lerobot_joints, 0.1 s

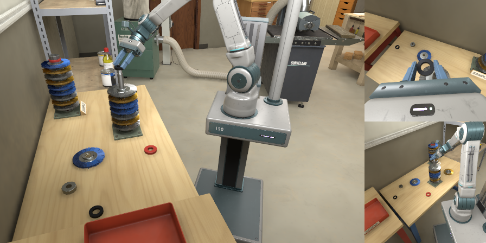R joints 105 18 9 110 61 53 70, 152 -522 365, 69 -34 -64, -44 -90 0, 43. Torso joints 509. Base. Camera 1102 27 730, -82 -23 -52, -28 96 1
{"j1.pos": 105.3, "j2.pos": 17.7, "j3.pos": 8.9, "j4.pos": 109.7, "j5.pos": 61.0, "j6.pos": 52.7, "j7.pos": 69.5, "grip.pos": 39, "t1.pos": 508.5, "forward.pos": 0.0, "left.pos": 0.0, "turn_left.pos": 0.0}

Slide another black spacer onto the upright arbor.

{"j1.pos": 106.7, "j2.pos": 20.1, "j3.pos": 7.6, "j4.pos": 106.4, "j5.pos": 60.1, "j6.pos": 54.0, "j7.pos": 69.8, "grip.pos": 30, "t1.pos": 508.5, "forward.pos": 0.1, "left.pos": 0.0, "turn_left.pos": 0.0}
